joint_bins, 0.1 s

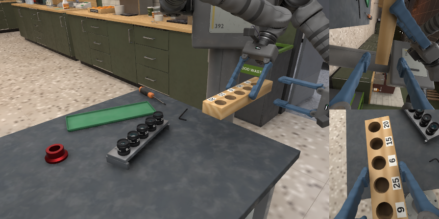R joints 105 -4 -109 114 -144 127 112, 413 3 973, 46 -41 -79, -66 -75 0, 67. L joints 34 36 -39 81 -94 137 -51, 382 139 960, -66 -75 0, 0 0 100, 64. Camera 1164 -168 1281, -89 -9 -46, -10 100 -1

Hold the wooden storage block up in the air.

128 128 128 128 128 128 128 117 126 127 129 130 128 126 131 132
